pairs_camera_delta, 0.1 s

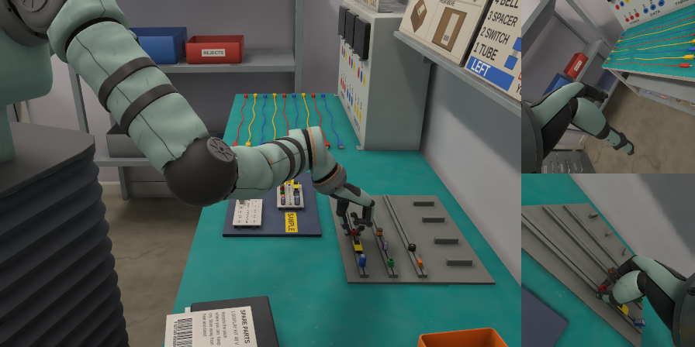R 181 111 908, 1 91 42, 100 0 -3, 1, tips 13 29 105, 13 49 106, 5 37 61. L -356 -301 1275, 1 91 42, -38 39 -84, 81, tips 13 10 103, 18 -89 104, 3 -89 105. Base. Camera 511, -2 -91 -42

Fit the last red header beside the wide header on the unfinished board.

R: position x=+0 y=-6 z=-3 grip=-1 thumb thumb_x=+0 thumb_y=+3 thumb_z=-1 index index_x=+0 index_y=-3 index_z=-1 middle middle_x=+0 middle_y=+0 middle_z=-2 | L: position x=+0 y=+0 z=+0 | base forward=+0 left=+0 turn_left=+0.0
